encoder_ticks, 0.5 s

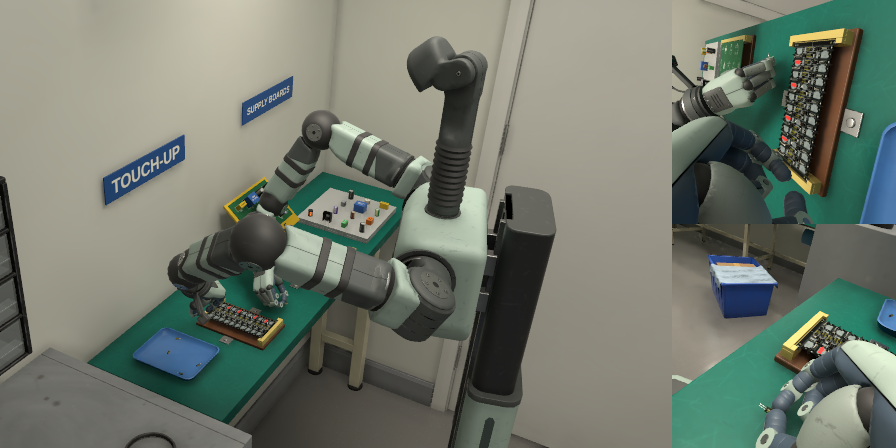R joints 111 17 5 93 -36 -48 -62, 377 -131 13, -58 6 -81, 11 99 -1, 0, tips 15 32 91, 16 44 92, 5 36 58, -8 35 51. L joints 118 17 33 91 -4 -32 -126, 521 31 76, 37 -15 -92, 52 85 7, 4, tips 14 -27 91, 15 -51 92, 5 -37 62, -8 -34 55. Torso joints 689. Base. Camera 89 1257 1049, 11 -86 -49, -98 -18 8
3315,2243,2104,3106,1638,1502,1348,0,15,32,91,16,44,92,5,36,58,-8,35,51,3392,2239,2420,3083,2008,1684,619,4,14,-27,91,15,-51,92,5,-37,62,-8,-34,55,689,0,0,2048

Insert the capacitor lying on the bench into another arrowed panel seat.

3414,2158,2070,3175,1631,1554,1228,0,15,35,89,17,42,91,5,36,58,-8,34,51,3392,2238,2421,3083,2008,1684,619,4,14,-27,91,15,-51,92,5,-37,63,-8,-34,55,689,0,0,2048
